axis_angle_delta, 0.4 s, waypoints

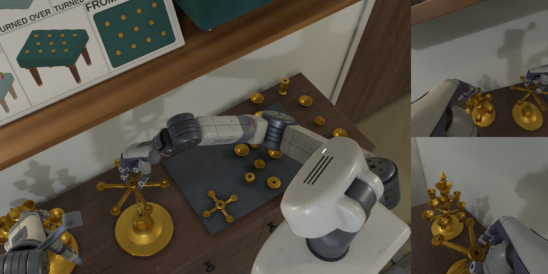R 517 131 301, -16 41 -90, 94 34 -1, 14, tips 16 26 125, 15 65 126, 7 45 63, -10 43 56, -22 42 51. L 401 361 521, 0 -34 -94, -100 0 0, 96, tips 15 12 123, 21 -106 124, 4 -106 125, -13 -107 122, -28 -104 102. Base. Camera -28 391 1351, 41 -39 -83, -68 -73 1

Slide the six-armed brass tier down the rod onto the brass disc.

right position: -0.1 0.1 -4.1; rotation: 0.90 -0.23 0.38 0.1; gripper: 0.0; thumb: 0.4 3.6 -1.4; index: 0.7 -3.7 -1.8; middle: 0.0 0.0 0.0; ring: 0.0 0.0 0.0; little: 0.1 -0.1 0.1
left position: -0.1 0.0 0.0
base: 0.0 0.0 0.0
